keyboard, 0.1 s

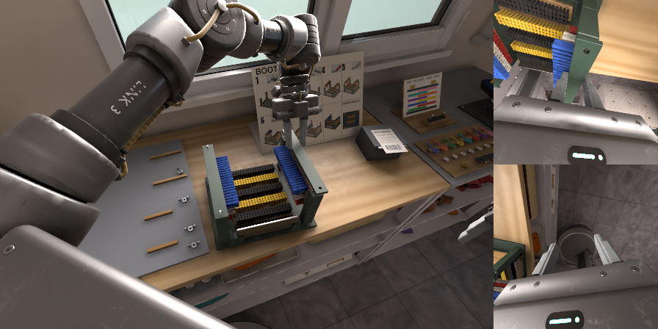R 424 404 150, 0 100 0, 66 0 -75, 68. L 135 444 465, 11 89 -44, 97 0 24, 29. Base. Camera 630, 0 76 66, 100 0 0

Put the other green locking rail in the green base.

L> f1 x29
